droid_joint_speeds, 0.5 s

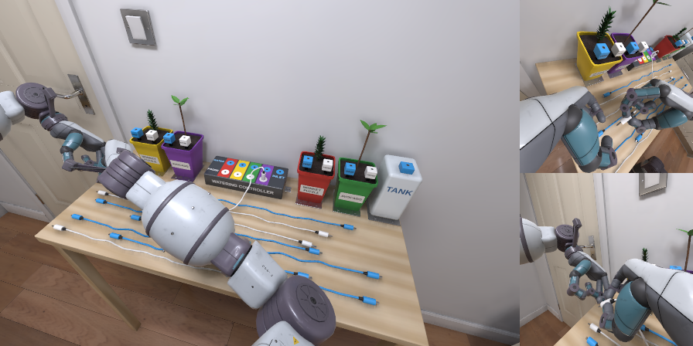R joints 96 18 -63 107 37 -53 73, 737 263 119, 2 69 -73, 92 28 28, 0, tips 23 45 133, 27 72 136, 9 55 77. L joints 124 58 -90 77 130 -85 19, 736 316 104, -72 -49 -49, -69 40 60, 18, tips 24 -31 133, 26 -85 135, 9 -54 92. Torso joints 285. Base. Camera 325 -297 578, 74 17 -65, 25 -97 2

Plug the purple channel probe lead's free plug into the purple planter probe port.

[0.46, 0.20, -0.20, -0.32, 1.16, 0.29, -1.49, 1.00, 0.004, 0.022, -0.014, 0.006, -0.020, -0.014, 0.000, 0.000, 0.000, 0.13, 0.19, 0.05, 0.54, -0.45, 0.37, -0.07, 0.71, -0.007, 0.015, 0.013, -0.003, -0.015, 0.012, 0.000, 0.000, 0.000, 0.002, 0.000, 0.000, 0.000]
